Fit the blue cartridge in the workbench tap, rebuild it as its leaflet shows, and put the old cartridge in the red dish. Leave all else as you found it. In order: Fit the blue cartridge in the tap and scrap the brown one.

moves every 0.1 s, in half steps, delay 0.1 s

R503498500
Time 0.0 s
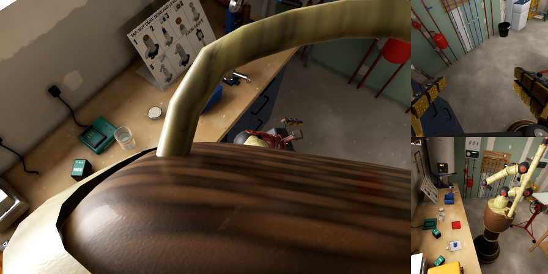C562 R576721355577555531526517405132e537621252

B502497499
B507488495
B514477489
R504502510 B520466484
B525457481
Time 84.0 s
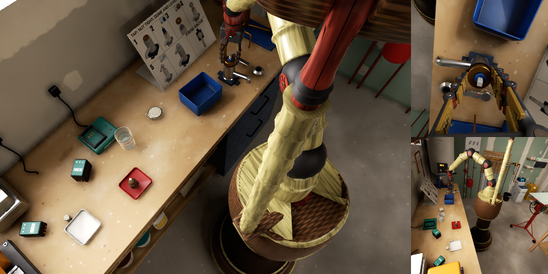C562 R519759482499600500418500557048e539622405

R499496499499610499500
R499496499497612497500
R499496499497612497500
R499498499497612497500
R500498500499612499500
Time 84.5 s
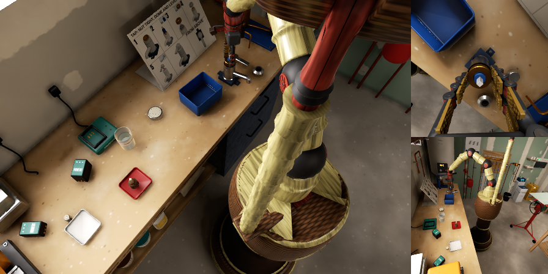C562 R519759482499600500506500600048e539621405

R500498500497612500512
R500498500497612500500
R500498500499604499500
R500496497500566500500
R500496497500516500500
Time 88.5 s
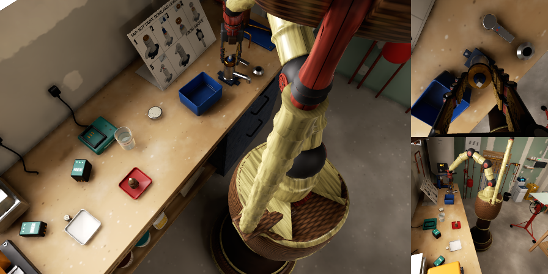C562 R519759482500600500600500500048e539622405

hold
hold
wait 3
R500496497500546500500
R500498497500592500500
R500498497500610500500
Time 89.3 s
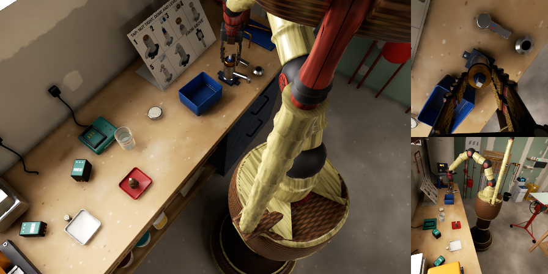C562 R519759482499600500594501467048e539622405

R500498497499610499500
R500498497499612499500
R500498497497612497500
R500498497497612497500
R499496499497612497500
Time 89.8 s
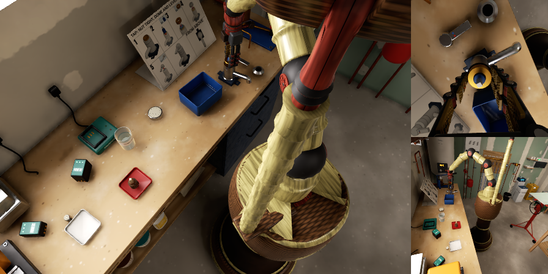C562 R519759482499600501520501402048e539621405

R499496499497612497500
R499496499497612500500
R499496499497612500500
R499496499497612500500
R499496499497612500500
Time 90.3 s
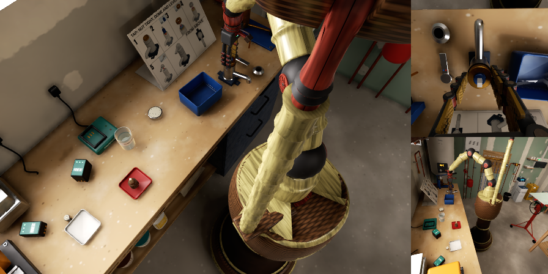C562 R519760482501600500426501433048e539622405

R499496499500612500500
R499496499500612500500
R499496499500612500500
R499496499499612499500
R499496499499610499500
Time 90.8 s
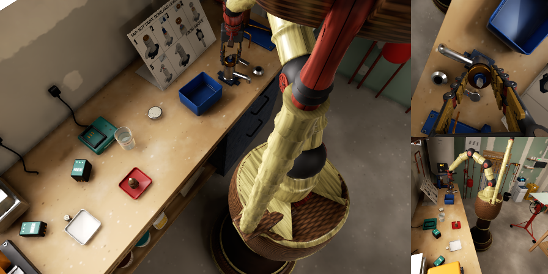C562 R519760482499600499404500529048e539622405

R499496499500610497500
R499496499500612497500
R500496500499612496500
R500496500497612497500
R500496500497612497500
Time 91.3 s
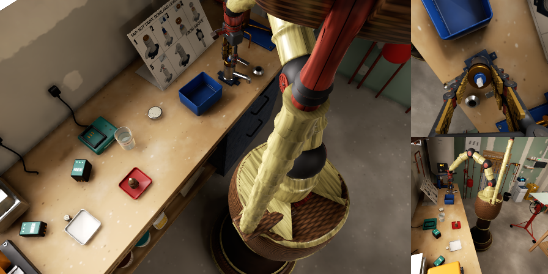C562 R519760482499600500476500597048e539622405

R500496500497612497500
R500496500499612499500
R501496499499612499512
R501496499499612499500
R501496499499604499500
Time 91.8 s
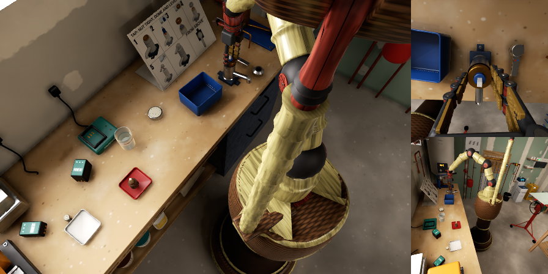C562 R519760482500600500571500570048e539622405

R501496499500566500500
R500496497500516500500
R500498497499460501500
R500498497499418501500
R500496497501398501500
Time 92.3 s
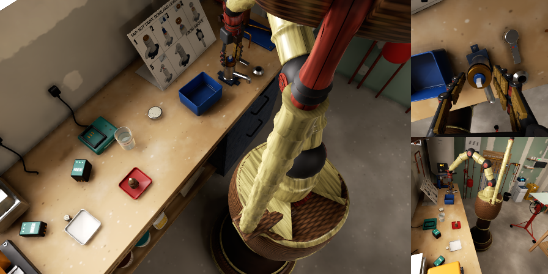C562 R519760482499600499570501571060e539622405

R500496497501394501500
R501496496501396501500
R500496497501396501500
R500496497501396501500
R500496497500396503500
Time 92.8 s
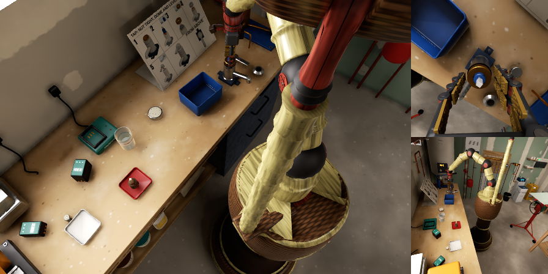C562 R519760482500600500481500598060e539622405

R501496499499396501500
R501496499501396501500
R500498497501396501500
R501498496501396501500
R500496497501396501500
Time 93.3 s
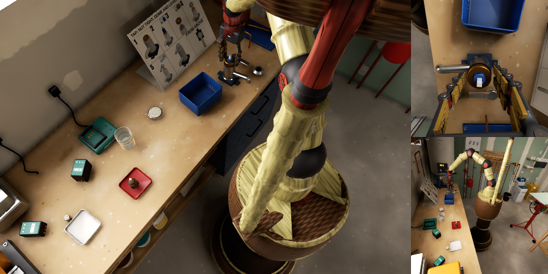C562 R519760482500600500408500540060e539622405

R501496499501396501500
R501496499500396500500
R501496499500396500500
R500496497501394501500
R500498497500396503500
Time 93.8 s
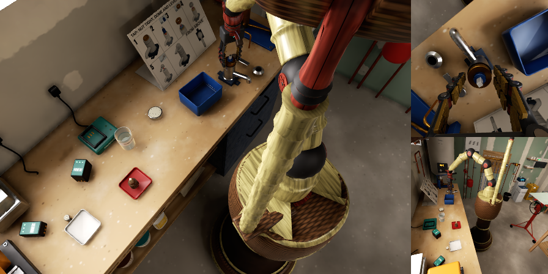C562 R519760482500600500415500447060e539622405

R500496497500396503500
R500496497501396501500
R500496497501396501500
R500498497501396501500
R501496499501396501500
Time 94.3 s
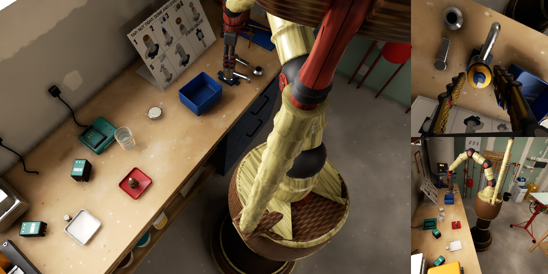C562 R519760482500600500496500400060e539622405

R500496497501396501500
R500496497501396501500
R500498497501396501460
R500496497501396501460
R500496497501402501460
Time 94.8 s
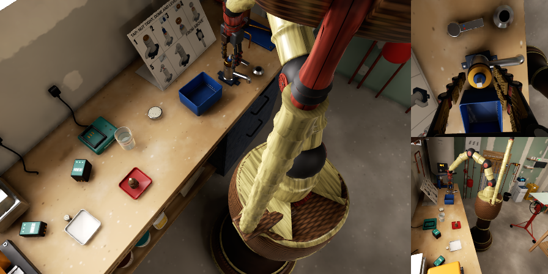C562 R519760482499600500580501440060e539622405

R500496497500438500500
R500498497500478500460
R499498499500496500460
R500498497500500500490
R500498497500502500490
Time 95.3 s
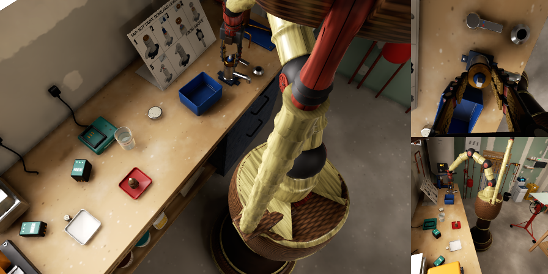C562 R519760482500600500593500464048e539622405

R500498497501502501490
hold
hold
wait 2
R500498497500546500500
R500498497500592500500
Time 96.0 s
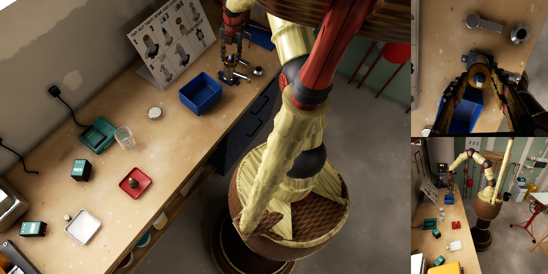C562 R519760482500600500588500452048e539622405

R500498497500610500500
R500498497499610499500
R500498497499612499500
R500498497499612499500
R500498497499612499500
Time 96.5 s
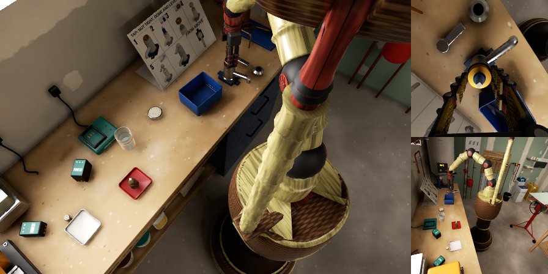C562 R519760482499600501504501400048e539621405

R499498499499612499500
R499498499497612500500
R499498499497612500500
R499498499497612500500
R499498499499612499500
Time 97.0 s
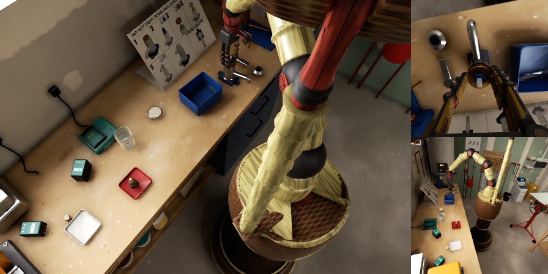C562 R519760482500600500416500445048e539622405

R499498499500612500500
R499498499500612500500
R499498499501612499500
R499498499500612497500
R499498499500612497500
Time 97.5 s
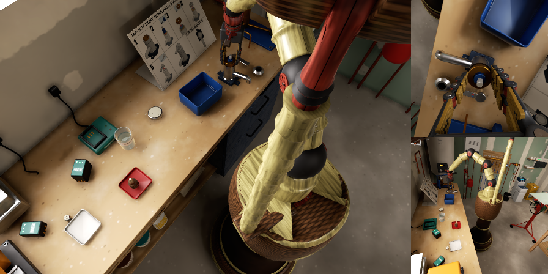C562 R519760482499600500410500544048e539622405

R499498499500612497500
R499498499499612499500
R499496499497612497500
R499496499497612497500
R500498500497608497500
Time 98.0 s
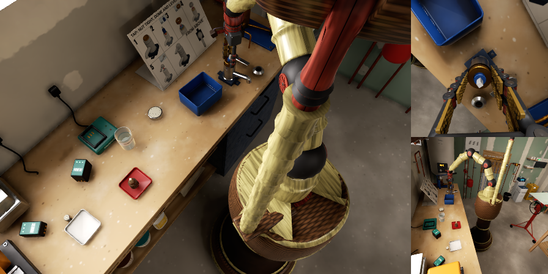C562 R519760482499600500490500600048e539622405

R501496496501464501500
hold
hold
hold
hold
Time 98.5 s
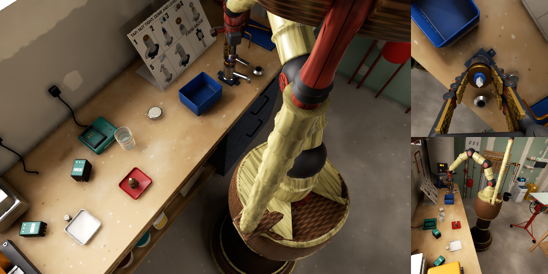C562 R519760482499600500477500597048e539622405

R497496497500496500520
hold
hold
hold
hold
R497496497501496501500
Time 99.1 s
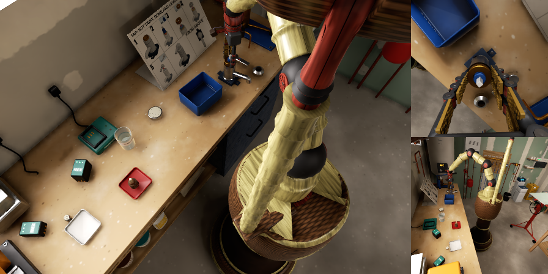C562 R520760482500600499477500597052e539622405

R497494497
hold
R500482497
R501456499
R506432500499502504509
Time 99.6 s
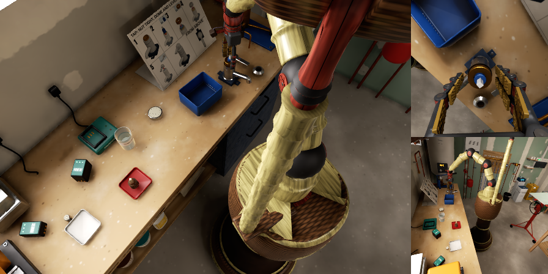C562 R519758482499600500475500597068e539619403

R517426500497510511500
R535442501495524526500
R561470506495540543500
R578496511498552557500
R584512514503556561500
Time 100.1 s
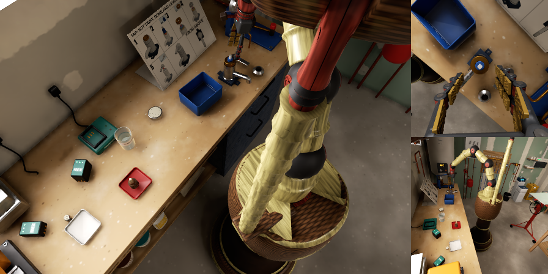C562 R528745483476597501497499600072e555614400

R584522514508554558500
R579534513514554555500
R575550511519552552500
R571568510522548546500
R561582509522540535500
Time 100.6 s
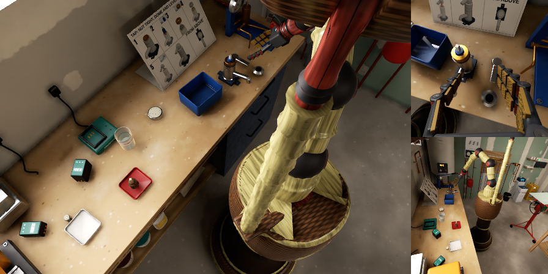C562 R549754487438572531543499590077e578626401

R545592505516530524500
R524586501510518513500
R508566497506510506500
R501542496
R500520494
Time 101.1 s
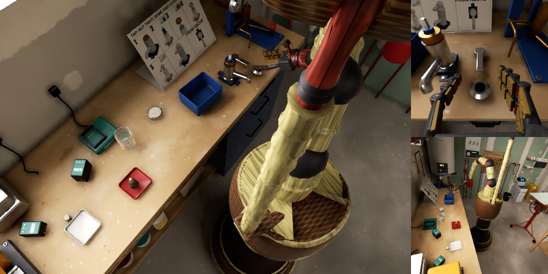C562 R558775488435558549559499580077e586644407

hold
hold
hold
hold
hold
hold
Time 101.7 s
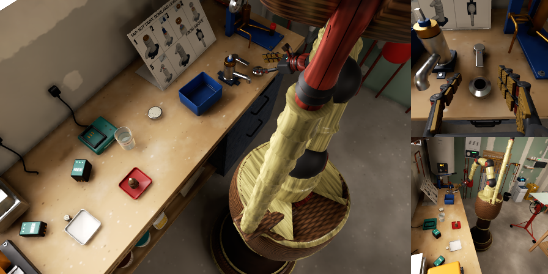C562 R558777488435558549560498580077e586645407

hold
R499496496
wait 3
R499516496
R499532496499500499460
R499540496499500499460
R500530500500500500460
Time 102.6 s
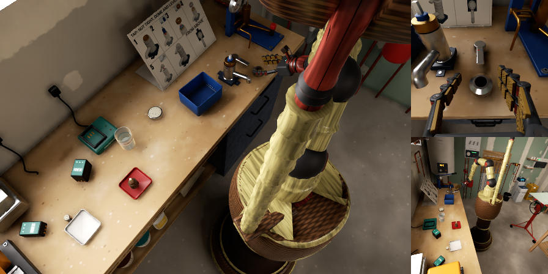C562 R557782488435558549560499580077e586649409

R500518494
hold
R500496497501502499460
R499496499501500499460
R497496497500500500460
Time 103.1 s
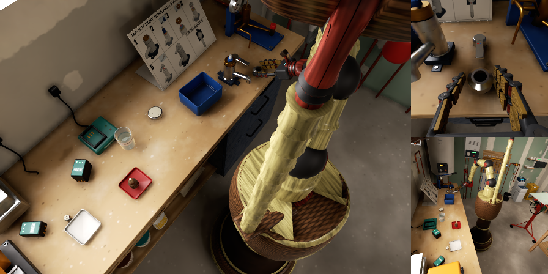C562 R558785488436558549560499580054e587651410

R499496499500500500490
R500496497500500500490
R500496497500500500490
hold
hold
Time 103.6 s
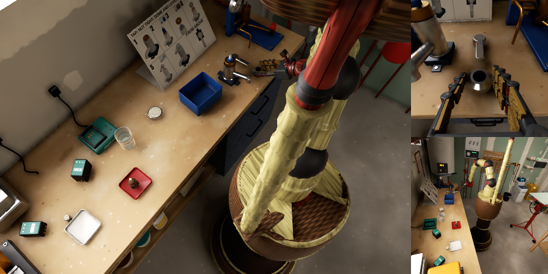C562 R557785488435558549560499580054e587651410

R500474497
R500448497
R496422496
R489406495
R476390493
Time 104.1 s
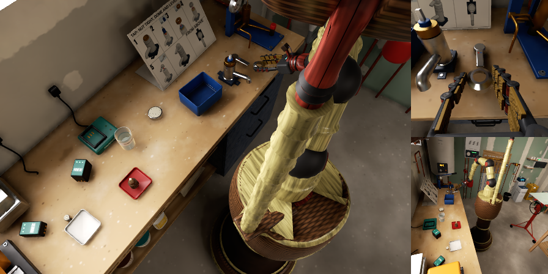C562 R557771487436558550561499580053e584640404

R462384491
R442390486
R426402482
R408422478
R396442475
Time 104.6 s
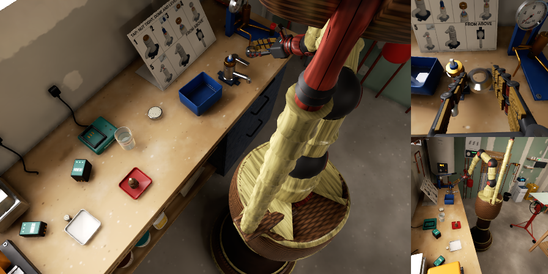C562 R540745484436559550560499580053e572619391

R398470474
R410494475
R442520483
R473538491
R496540496
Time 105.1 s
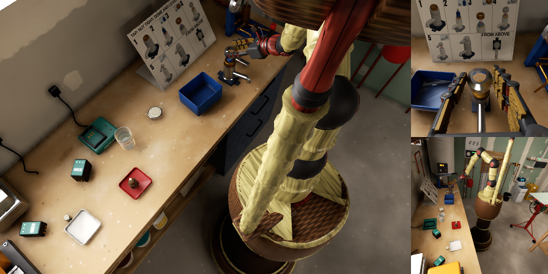C562 R521746479435558549560499580053e562618389

R503534497
R503518497
R499506496
hold
hold
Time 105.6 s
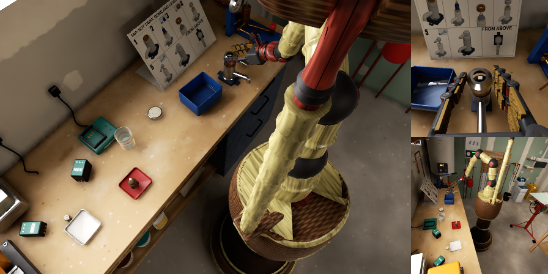C562 R521752479435558549560499580053e562622392

hold
hold
hold
hold
R501500496
R503506497
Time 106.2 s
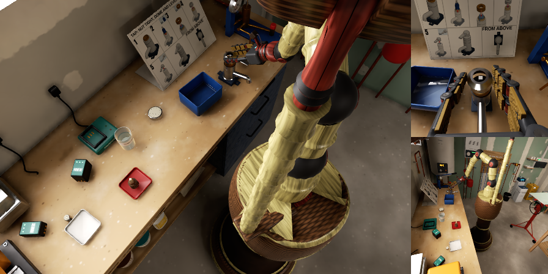C562 R521752480435558549560499580053e562622392

R501508499
R501508499
R500508497
R500508497
R500506497
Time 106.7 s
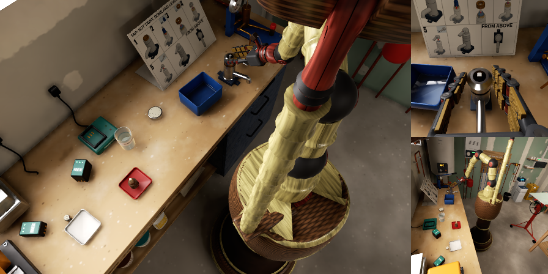C562 R521755480435558549560499580053e563624394

R499508496
R499506496
hold
hold
hold
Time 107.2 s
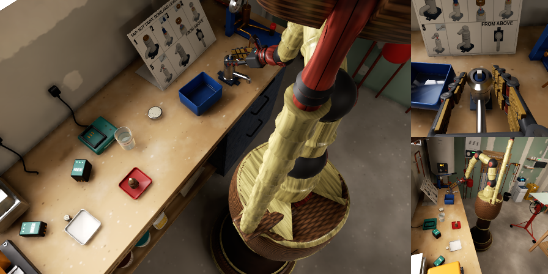C562 R521757480435558549560499580053e563626394

R500500497
R500504497
R500508497
R499510496
R499514496
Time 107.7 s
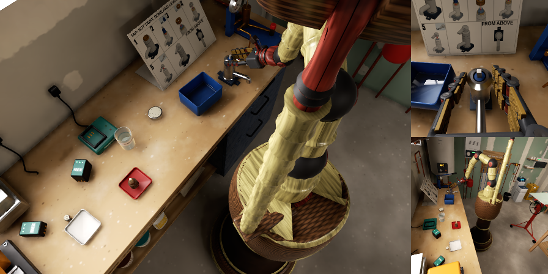C562 R522758480435557550560499580054e563627395

R499518496
R499524496
R499526496
R499526496
R499524496
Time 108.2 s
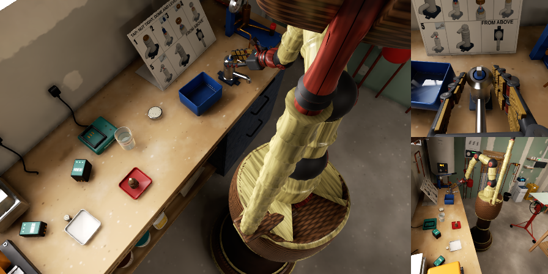C562 R521760480434557550560498580054e563629397

R500526494
R500498500500500500500
R500498497497500497500
hold
hold
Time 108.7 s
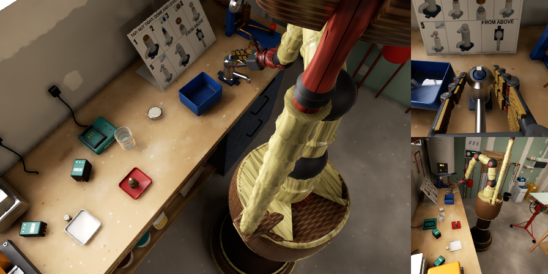C562 R521760480435557550560498580054e563628396

hold
hold
R500498497499500499521
hold
hold
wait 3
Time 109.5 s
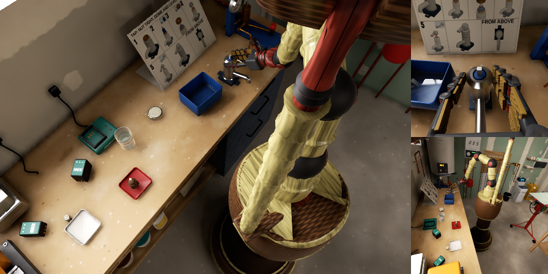C562 R521760480435558549560498580064e563628396

R500496497499502499500
hold
R499494496
R499478496
R500456497500498500490
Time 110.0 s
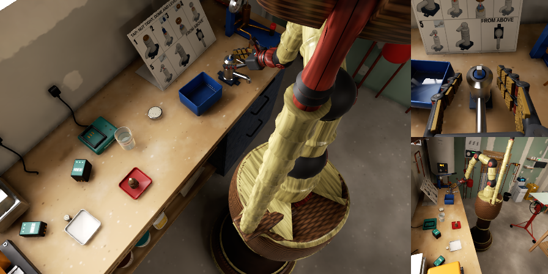C562 R521759480436558550560499580075e563627395

R500434503
R503426508
R511446541501500501500
R520482580501500504500
R526524603
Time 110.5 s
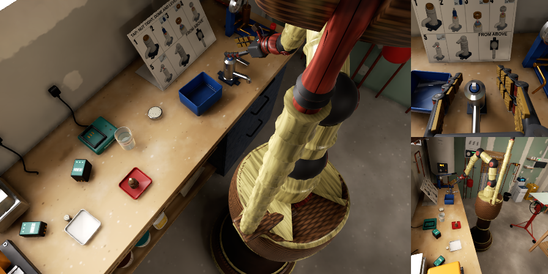C562 R524746488435558549560499580066e564621395

R527552601501500504500
R524576579503500503500
R519588555
R510590529504502501500
R506580514
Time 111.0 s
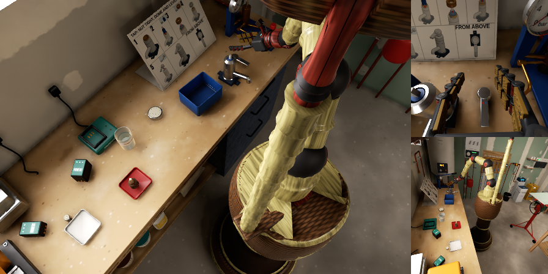C562 R529766509433556549559500581065e568643413

R503564503
R501546499
R501526496
R500508497
R500498497
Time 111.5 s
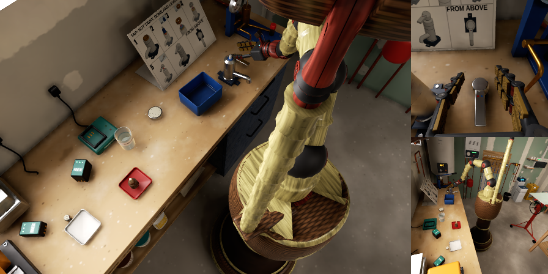C562 R530778510433555550559499580065e569652417

hold
hold
R499514496
R497530494500500500460
R497536494499500501460
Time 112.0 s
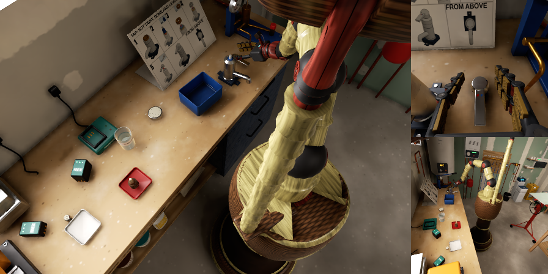C562 R530781509433555550559499580065e569655418

R500528497500500500460
R501516496
R500504494500500500460
R500494497500500500460
R500494497500500500460
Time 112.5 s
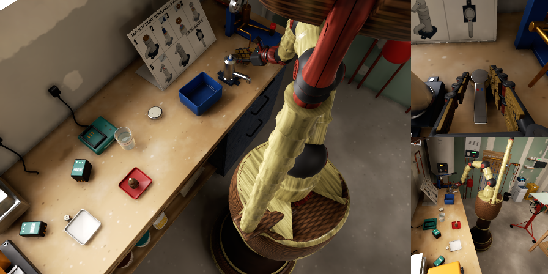C562 R530786509433555549559500581042e569659420

R499494499500500500490
R499496499500500500490
R500496497501500499490
hold
hold
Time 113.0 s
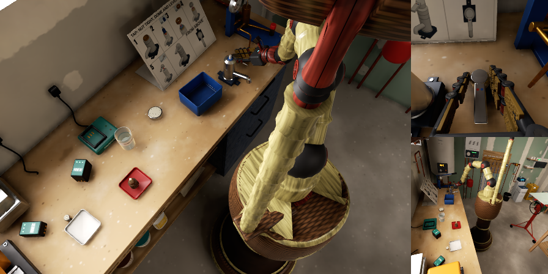C562 R530786509433556550559499581042e569658420

hold
hold
R499474499
R497450497
R497422494
R498406490
